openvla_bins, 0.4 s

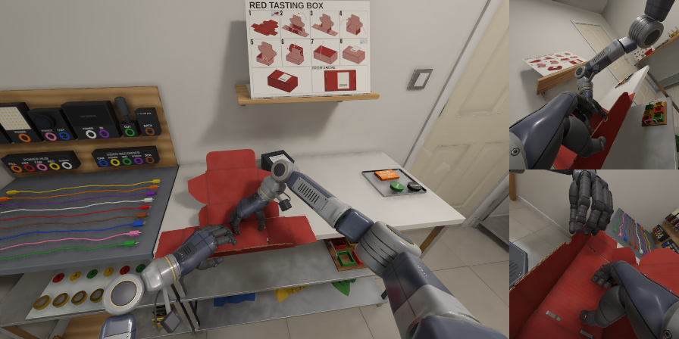R -19 201 682, 0 85 52, -99 8 -14, 59, tips 15 10 125, 21 84 125, 4 84 126, -12 85 122, -28 87 109. L -78 220 552, 50 32 80, -53 85 0, 44, tips 15 -17 124, 21 -76 125, 4 -76 125, -12 -77 122, -27 -79 109. Base. Head -7 36. Camera 1398, 0 -81 -58

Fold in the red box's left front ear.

128 128 128 128 128 128 168 128 127 127 128 128 128 128 128 128 128 128 128 128 128 128 84 142 118 143 192 145 158 128 131 128 128 125 128 128 125 128 128 125 128 128 125 128 128 128 128 128 128
